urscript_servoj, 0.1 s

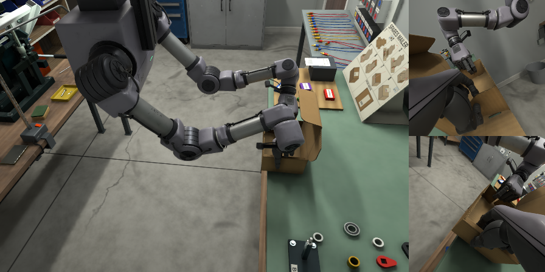R joints 27 -12 90 20 -110 -74, 522 -117 883, 4 -12 -99, 6 99 -12, 6, tips 15 43 126, 22 64 123, 5 63 122, -12 43 54, -28 41 51. L joints 35 -3 71 52 -105 -71, 542 81 879, -14 -25 -96, 1 97 -26, 0, tips 15 -36 108, 21 -50 109, 5 -45 63, -12 -43 56, -28 -40 50. Torso joints 468. Base. Camera 367 -829 1660, -10 73 -67, 99 9 -5
servoj([0.4672, -0.2144, 1.5785, 0.3437, -1.9134, -1.3000]) # right
rq_move(239) # right
set_thumb([0.015, 0.043, 0.126]) # right
set_index([0.022, 0.064, 0.123]) # right
set_middle([0.005, 0.063, 0.122]) # right
set_ring([-0.012, 0.043, 0.054]) # right
set_little([-0.028, 0.041, 0.051]) # right
servoj([0.6172, -0.0602, 1.2375, 0.9011, -1.8411, -1.2459]) # left
rq_move(255) # left
set_thumb([0.015, -0.036, 0.108]) # left
set_index([0.021, -0.050, 0.109]) # left
set_middle([0.005, -0.045, 0.063]) # left
set_ring([-0.012, -0.043, 0.056]) # left
set_little([-0.028, -0.040, 0.050]) # left
set_torso([0.468])
set_base([0.000, 0.000, 0.0000])

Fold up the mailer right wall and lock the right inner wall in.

servoj([0.4691, -0.2172, 1.5842, 0.3425, -1.9215, -1.2963]) # right
rq_move(255) # right
set_thumb([0.017, 0.067, 0.116]) # right
set_index([0.022, 0.065, 0.124]) # right
set_ring([-0.012, 0.043, 0.056]) # right
servoj([0.6158, -0.0587, 1.2487, 0.9043, -1.8474, -1.2386]) # left
set_thumb([0.018, -0.043, 0.106]) # left
set_index([0.021, -0.043, 0.106]) # left
set_middle([0.005, -0.044, 0.063]) # left
set_torso([0.466])
set_base([0.000, 0.000, -0.0001])
